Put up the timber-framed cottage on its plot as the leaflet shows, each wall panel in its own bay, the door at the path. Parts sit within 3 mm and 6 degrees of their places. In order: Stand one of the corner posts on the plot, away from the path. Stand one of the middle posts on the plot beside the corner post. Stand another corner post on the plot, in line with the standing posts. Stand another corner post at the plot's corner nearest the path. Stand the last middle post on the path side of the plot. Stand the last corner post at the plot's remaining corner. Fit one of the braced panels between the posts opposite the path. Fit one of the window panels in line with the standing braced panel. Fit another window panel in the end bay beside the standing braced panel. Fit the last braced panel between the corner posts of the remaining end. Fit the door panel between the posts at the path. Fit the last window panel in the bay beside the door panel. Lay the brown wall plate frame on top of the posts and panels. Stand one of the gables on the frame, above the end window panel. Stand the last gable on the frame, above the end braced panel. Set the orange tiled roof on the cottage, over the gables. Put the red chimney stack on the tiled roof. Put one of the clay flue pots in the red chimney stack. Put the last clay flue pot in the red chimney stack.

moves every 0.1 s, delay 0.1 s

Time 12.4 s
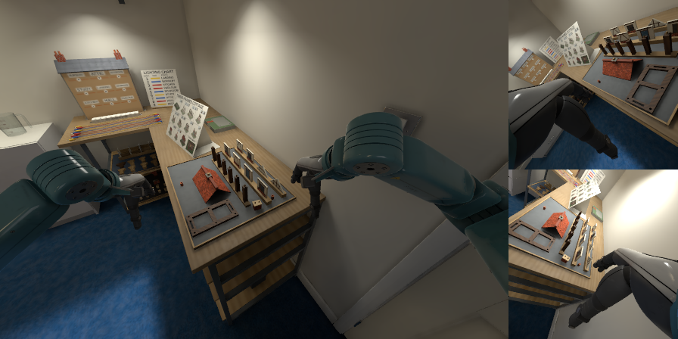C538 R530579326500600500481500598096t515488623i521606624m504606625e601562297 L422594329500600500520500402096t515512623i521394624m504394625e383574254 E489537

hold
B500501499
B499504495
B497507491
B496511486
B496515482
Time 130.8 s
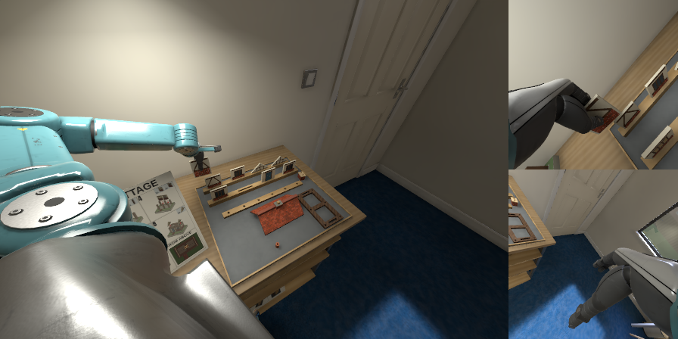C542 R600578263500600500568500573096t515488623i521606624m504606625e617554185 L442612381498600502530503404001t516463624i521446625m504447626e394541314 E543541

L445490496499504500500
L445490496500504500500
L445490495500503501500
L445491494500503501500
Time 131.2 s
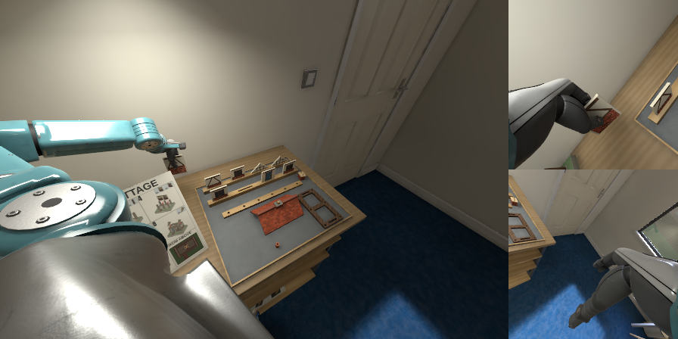C542 R600578263500600500568500573096t515488623i521606624m504606625e617554185 L418608379499600502523502403001t516463624i521446625m504447626e385536298 E543541

L445492493e493490473
L445493492500502500500e495490476
L445493490500501501500e496492478
L445493489
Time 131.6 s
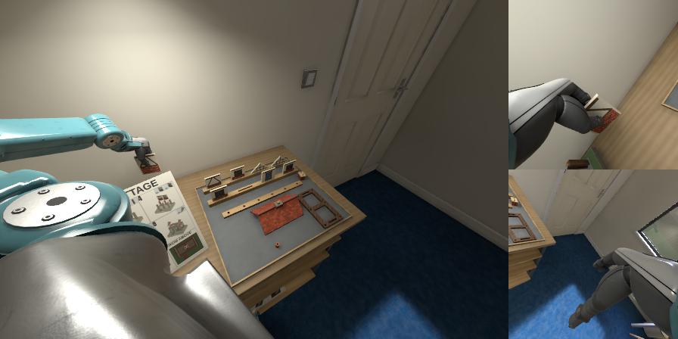C542 R600578263500600500568500573096t515488623i521606624m504606625e617554185 L395605376498600502520502402001t516463624i521446625m504447626e382531286 E543541

L446494488501499501500
L445495487501498501500
L446496485500497501500
L447497484500496501500
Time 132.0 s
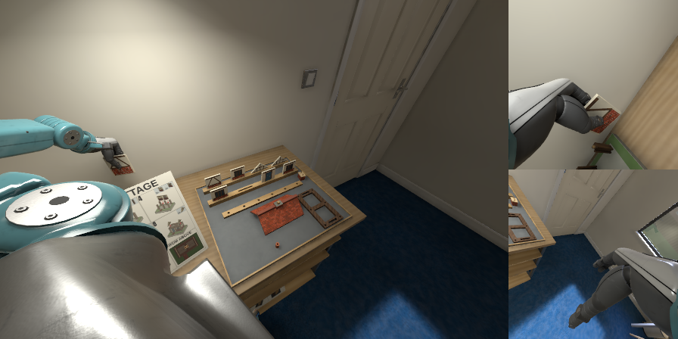C542 R600578263500600500568500573096t515488623i521606624m504606625e617554185 L371602371497600503521503402001t516463624i521446625m504447626e381529279 E543541

L447497482500495501500
L448499480500494501500
L448501478500492502500
L450504477500491502500
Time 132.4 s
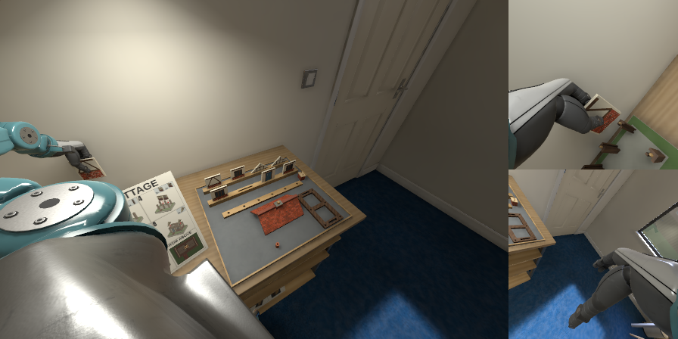C542 R600578263500600500568500573096t515488623i521606624m504606625e617554185 L348601364496600503528504404001t516463624i521446625m504447626e379534274 E543541

L453510477501491502500
L459516478501491501500
L474519486500494501500
L490519495
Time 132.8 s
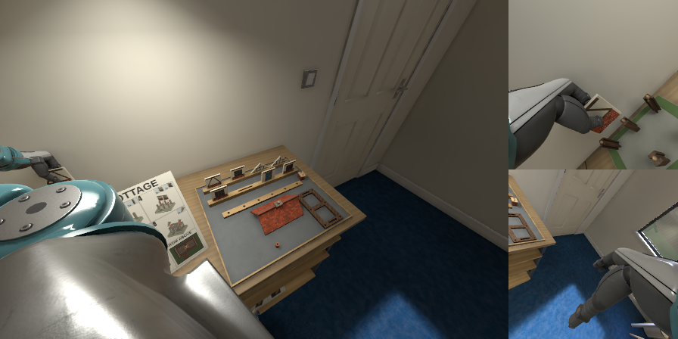C542 R600578263500600500568500573096t515488623i521606624m504606625e617554185 L328605354494600503541505409001t516463624i521446625m504447626e379542272 E543541

L499512500t501488496i499507497m500507496
hold
hold
hold
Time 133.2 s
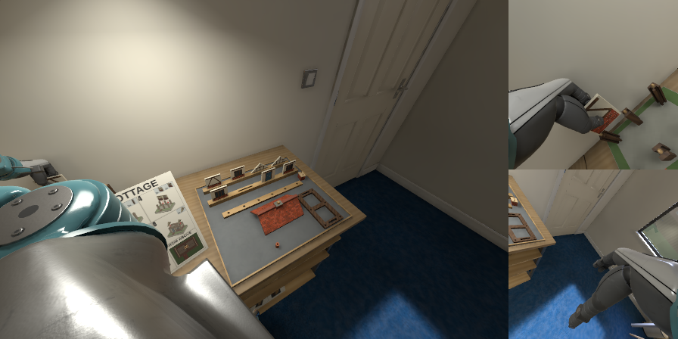C542 R600578263500600500568500573096t515488623i521606624m504606625e617554185 L326610353493600503542505410001t516463624i521446625m503448625e379545273 E543541

hold
L500500500501501499500
L500500500502502498500
L499500500502503498500
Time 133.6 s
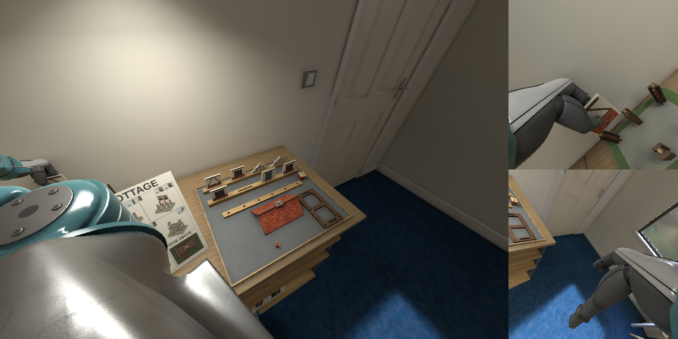C542 R600578263500600500568500573096t515488623i521606624m504606625e617554185 L326610353494600503542505409001t516463624i521446625m503448625e379546273 E543541

L499500500502504498500
L500502501502504498500
L500504501
L500506501501501499500
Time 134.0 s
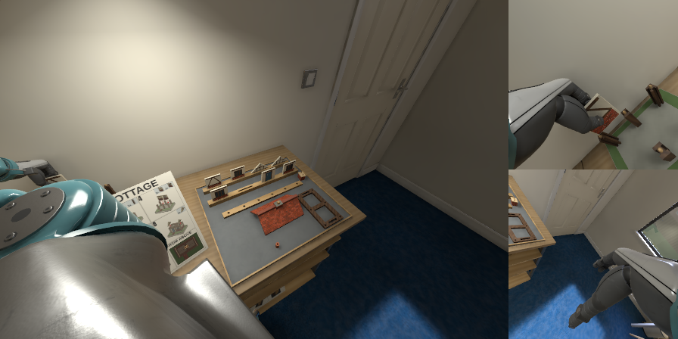C542 R600578263500600500568500573096t515488623i521606624m504606625e617554185 L326611353497600506537507407001t516463624i521446625m503448625e379550273 E543541

L500508500
hold
L500502500t500488496m501505497
hold
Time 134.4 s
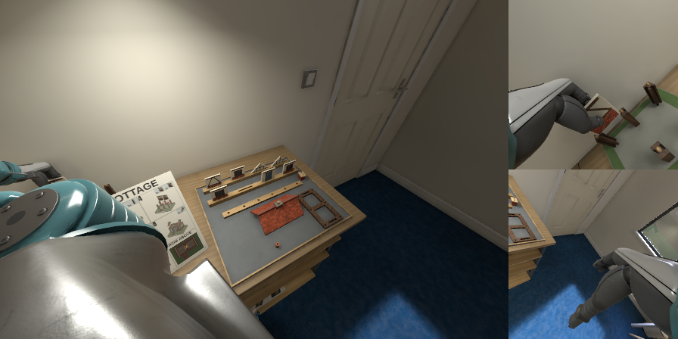C542 R600578263500600500568500573096t515488623i521606624m504606625e617554185 L326613353498600507536508407001t516463624i521446625m503448625e380552274 E543541

hold
hold
L499500499499501500500
L499500499499502499500
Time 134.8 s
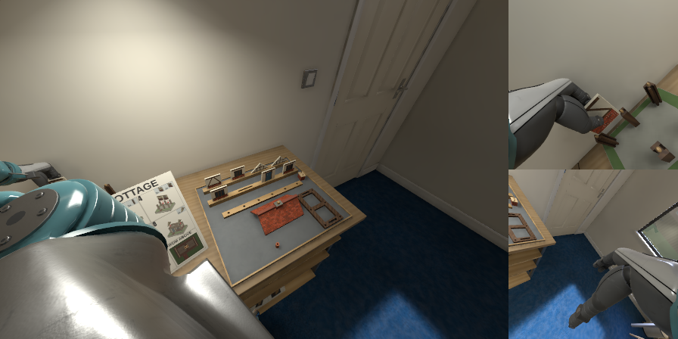C542 R600578263500600500568500573096t515488623i521606624m504606625e617554185 L326613353498600507537508407001t516463624i521446625m504448625e380552274 E543541

L500502500
L500505500
L500506500
L500506500
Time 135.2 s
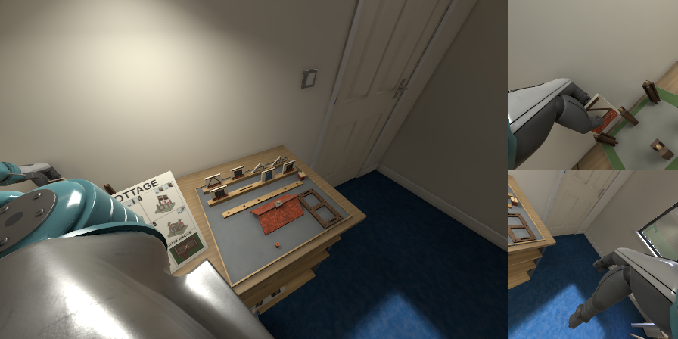C542 R600578263500600500568500573096t515488623i521606624m504606625e617554185 L326614353499600506535506407001t516463624i521446625m504448625e380553275 E543541

hold
Lt499488496
hold
hold
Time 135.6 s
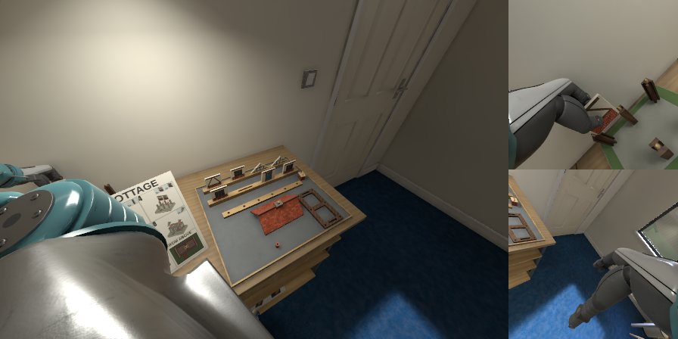C542 R600578263500600500568500573096t515488623i521606624m504606625e617554185 L326616353499600506535506407001t516463624i521446625m504448625e380554276 E543541

hold
L500508500
L500517500
L500524500500499500500
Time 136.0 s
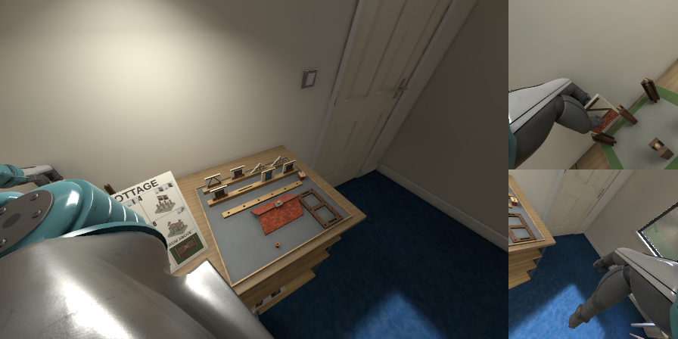C542 R600578263500600500568500573096t515488623i521606624m504606625e617554185 L326617353499600506535506407001t515463624i521446625m504448625e380555276 E543541

L500527500
L501528500501499500500
L501527500
L500521500
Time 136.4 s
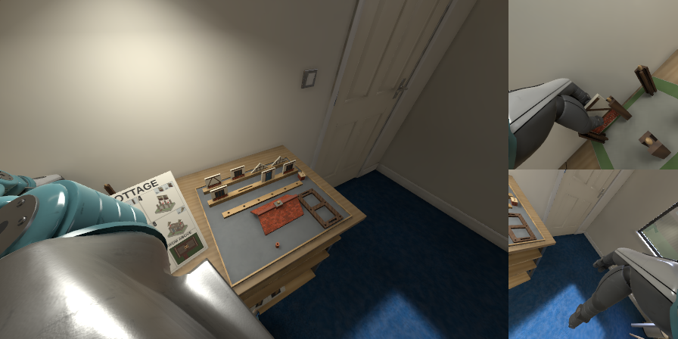C542 R600578263500600500568500573096t515488623i521606624m504606625e617554185 L326628353499600507536507407001t515463624i521446625m504448625e383562279 E543541

L500514500
L500507500
hold
hold
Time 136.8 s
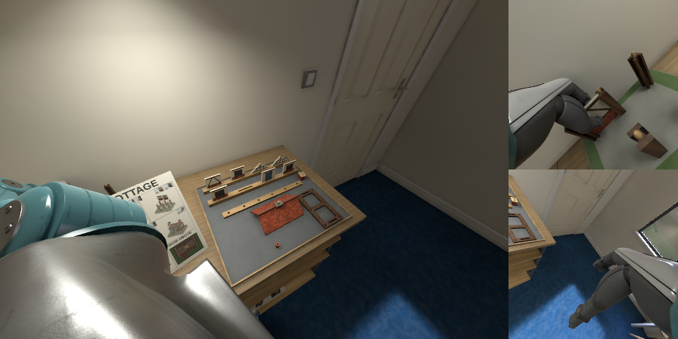C542 R600578263500600500568500573096t515488623i521606624m504606625e617554185 L326635353499600508536507407001t515463624i521446625m504448625e385567282 E543541

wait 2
Lt499494499i500504499m500503499
Lt500499500i500501500m500501500
Lt500501500i500499500m500499500
Lt500501500i500498500m500498500
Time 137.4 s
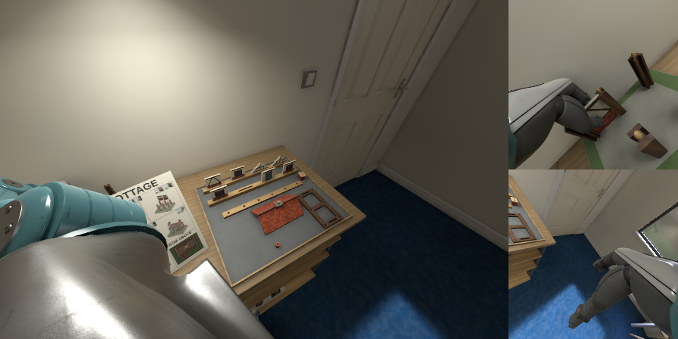C542 R600578263500600500568500573096t515488623i521606624m504606625e617554185 L326635353499600507536507407003t515464625i521446626m503447625e384567282 E543541

Lt500502499i500497499m500497499
Lt500502500i500497500m500497500
Lt500508500i500491500m500490500
Lt500507500m500490500
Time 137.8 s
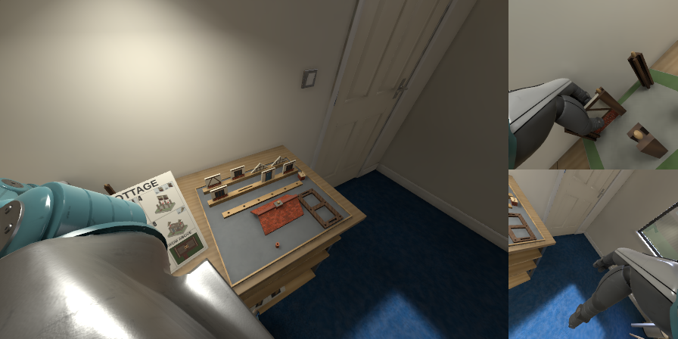C542 R600578263500600500568500573096t515488623i521606624m504606625e617554185 L326635353499600507536507407008t515466624i521443625m503444625e385567282 E543541

Lt500504500m501492500
Lt500501500i500497500
hold
hold
L500497500
